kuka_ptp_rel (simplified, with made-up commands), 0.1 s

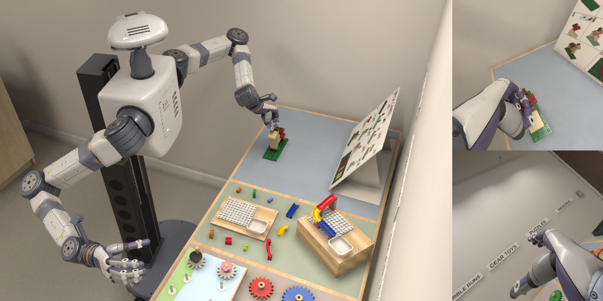R joints -61 16 65 123 6 25 130, 252 -556 327, 93 35 9, 29 -87 39, 96, tips 15 -12 123, 21 106 124, 4 106 125, -13 107 122, -28 104 102. L joints 79 63 -100 134 39 -95 156, 454 280 124, 33 -22 -92, -29 -95 12, 0, tips 18 -40 105, 20 -50 106, 7 -44 67, -9 -40 59, -21 -40 54. Torso joints 673. Base. Camera 649 -1125 1206, -21 73 -64, 97 25 -4

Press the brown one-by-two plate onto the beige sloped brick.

R: PTP_REL {A1 0.02, A2 -0.03, A3 -0.04, A4 -0.06, A5 -0.01, A6 0.08, A7 -0.02}
L: PTP_REL {A1 0.61, A2 0.05, A3 -0.27, A4 0.19, A5 0.37, A6 -0.08, A7 0.04}
L: SET_middle({middle_x 0.0, middle_y 0.0, middle_z -1.0})
L: SET_little({little_x -0.1, little_y -0.4, little_z -1.4})
